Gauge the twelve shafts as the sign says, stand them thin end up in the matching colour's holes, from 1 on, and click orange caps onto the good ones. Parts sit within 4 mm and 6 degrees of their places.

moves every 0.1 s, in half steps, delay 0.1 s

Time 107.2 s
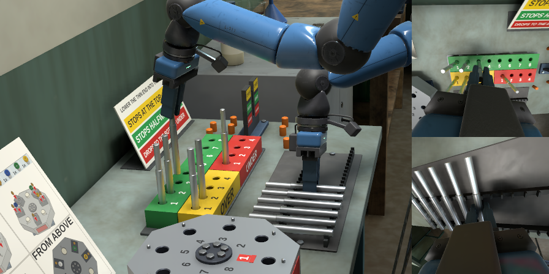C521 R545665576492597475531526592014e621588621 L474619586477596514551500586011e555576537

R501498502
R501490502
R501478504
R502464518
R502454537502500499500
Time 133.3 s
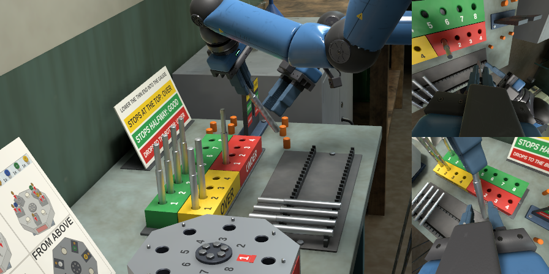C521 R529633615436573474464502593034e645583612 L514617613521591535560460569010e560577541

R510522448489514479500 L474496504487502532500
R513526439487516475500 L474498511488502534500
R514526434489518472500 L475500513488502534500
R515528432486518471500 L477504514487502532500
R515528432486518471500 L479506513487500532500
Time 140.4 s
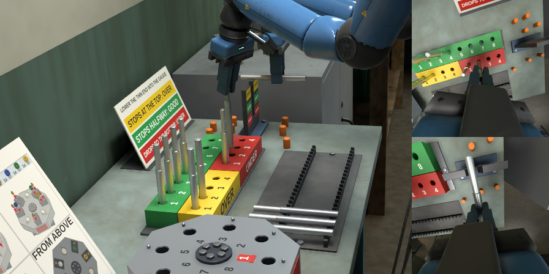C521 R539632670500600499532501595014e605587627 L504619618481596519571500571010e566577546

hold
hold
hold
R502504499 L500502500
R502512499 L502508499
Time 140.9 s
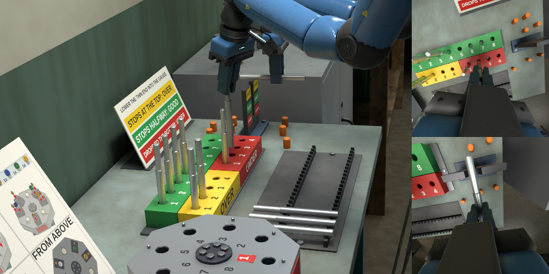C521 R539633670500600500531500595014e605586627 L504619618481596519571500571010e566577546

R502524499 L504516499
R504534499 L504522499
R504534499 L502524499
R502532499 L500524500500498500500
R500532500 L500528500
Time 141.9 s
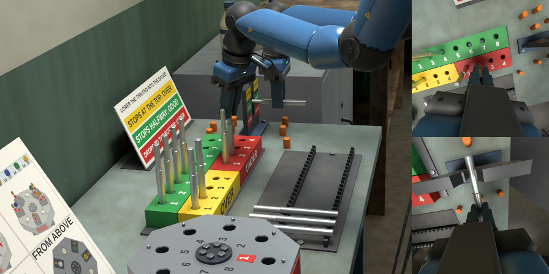C521 R539650670500600500531500595014e606587626 L505634618481596519570500571010e567578545

R502502499
hold
hold
R502490499 L500500500500500500518
R502474499
R500448500
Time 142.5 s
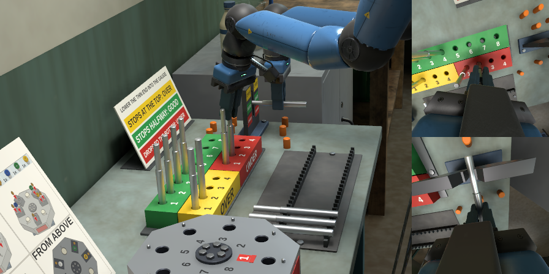C521 R539649670500600500532500595014e606587626 L504634618481596519570500571010e567578545

R499432498 L502498499
R500434487501498504500 L502488499
R501446472501494508500 L501474497
R504464456499486515500 L501454497501500497500
R504480444499480522500 L503440497502500493500
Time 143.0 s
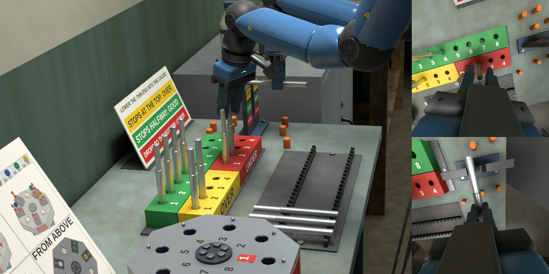C521 R539634666496600500528501596014e610587623 L505630618481596519570500571028e567578545

R504488437498478526500 L507448496506500485500
R504488437499476528500 L511464494509500476500
R501490439499476530500 L512476492511498469500
R494494439499476530500 L512482492514498466500
R488498439499476528500 L513484489514498466500
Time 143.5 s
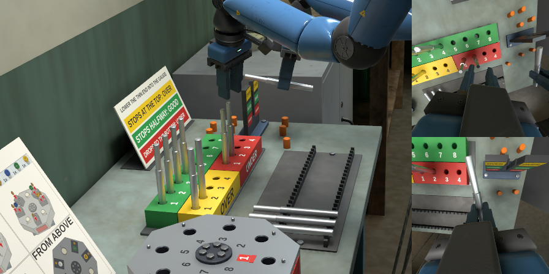C521 R540631649471596496506506600014e628587613 L507619616501597526567480571028e561576545

R483500438499476528500 L513482489514498466500
R480500439499476528500 L514482491514498466500
R478502440499476530500 L514480491513498464500
R477502438499476530500 L514480491514498466500
R477502438499476528500 L513480489513498468500
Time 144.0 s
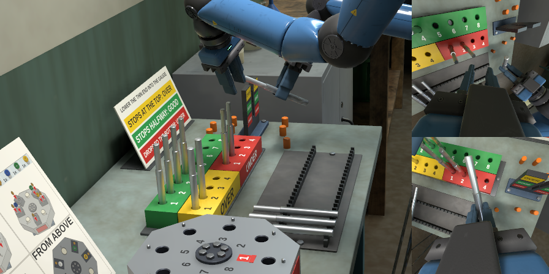C521 R535631632449585486481504598014e640584610 L511614614531587539555451568028e555574542

R478502442498478526500 L510484492510498473500
R480502448498478526500 L507488496508498478500
R485502461498484520500 L505492496504500488500
R492502475499490511500
R496500489500496506500
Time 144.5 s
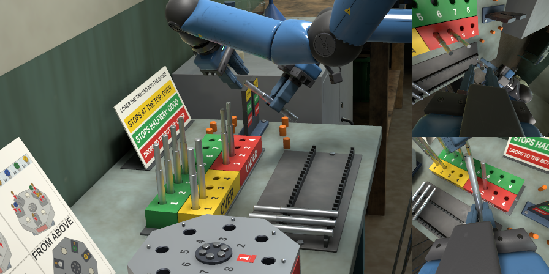C521 R529632619435572475463499593014e644583611 L513611612546577545543436564028e552573541

hold
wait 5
R500498500
hold
hold
L504504501
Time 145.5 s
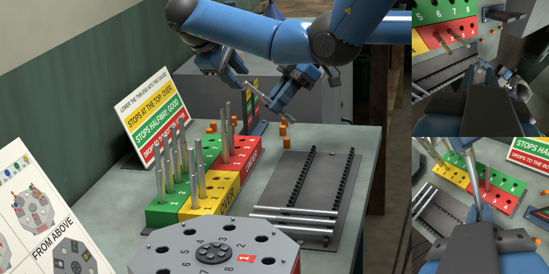C521 R529632618434571474462498593014e644583611 L513611612545577545543437564028e552573541

L509508503
L515516508
L522524509501498497500
L527528510
L524526509500500500500
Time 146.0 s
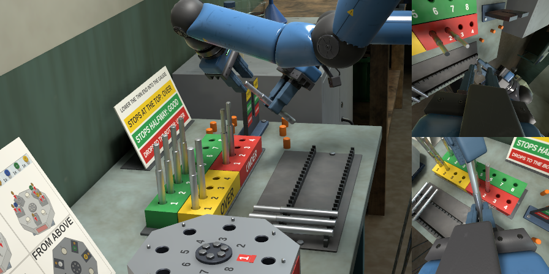C521 R529632618434571474462498593014e644583611 L517615614546576546542436564028e555575540

L517518507
L510510505
hold
hold
L500500500500500500481
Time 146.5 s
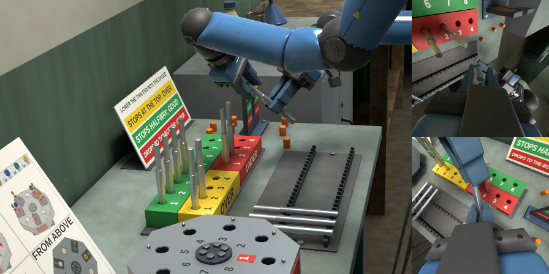C521 R529632618434571474462498593014e644583611 L520619615546576546542436564028e557576540

hold
hold
hold
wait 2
R500500500500498500520 L502498499500500500496
hold
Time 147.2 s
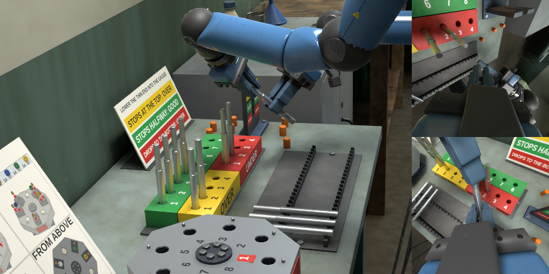C521 R529632618434571474462498593014e644583611 L520619615546576546542436564011e557576540

R500500500500500500500
hold
L500498500
hold
L497498499
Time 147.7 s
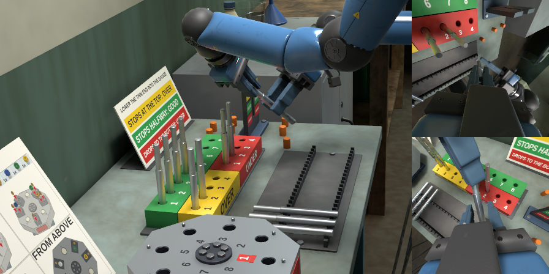C521 R529632618434571474462499592034e644583611 L520619615546576545543436564011e557576540

L490500495499500503500
R501500497 L480500490496500508500
R501502491499502496500 L464500480494498515500
R503508478496506493500 L453500472491498522500
R505514458493510485500 L449500460490498527500
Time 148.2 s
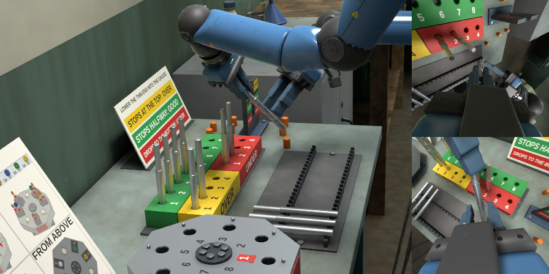C521 R529633616436572474464501593034e644583612 L512620611536583542549445568011e556576540

R509522438490514478500 L452500451488498527500
R509524427487516475500 L459498442488498527500
R512528422486518471500 L463496439488498527500
R511528420486518471500 L461496452486500528500
R511528420486518471500 L455494473486500528500
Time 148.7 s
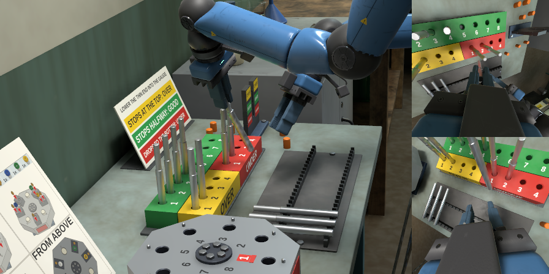C521 R532640596450583475481518596034e640585622 L500619597512594532560468574011e560578535

R512528422486518471500 L448494501488498527500
R510526423486518471500 L441494526488498527500
R510526423484518472500 L443494544488498527500
R511526420484518472500 L446496554490498527500
R511526420486518471500 L460498549492500522500
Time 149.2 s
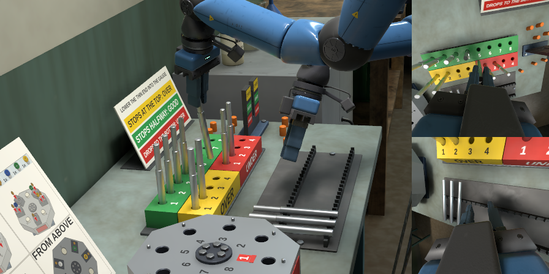C521 R534648575469590470504532595034e626587623 L485619604486597520564493577011e556574543

R511526420486518471500 L475500538494500515500
R510526423487518473500 L488500521496498508500
R511522431487516475500
R508516449490512482500
R504508469494506489500
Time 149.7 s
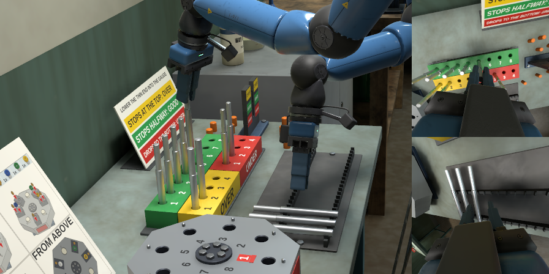C521 R537654556486592464527539588034e613588617 L482619609479596517563500577011e554572547

R504502486496502495500
R501500496
R500500500
R500500500500500500500
hold
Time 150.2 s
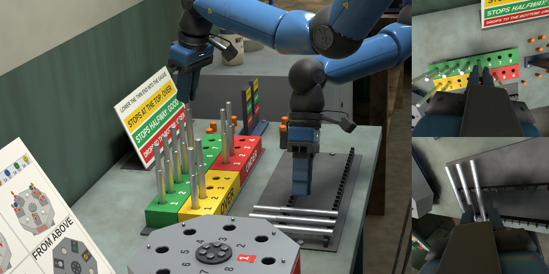C521 R537655554487592463529539587034e612587616 L482619609479596517563500577011e554572547

hold
R499504498500500500491
R501510496
R499520490
R497530486
R497536486
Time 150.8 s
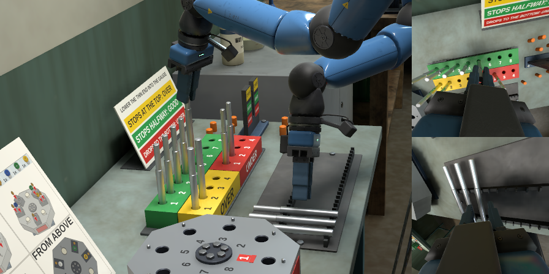C521 R537658552488592463529539587034e610587615 L482619609479596517563500577011e554572547

R497534486
R497522491
R498512494
R499506498
R502502499
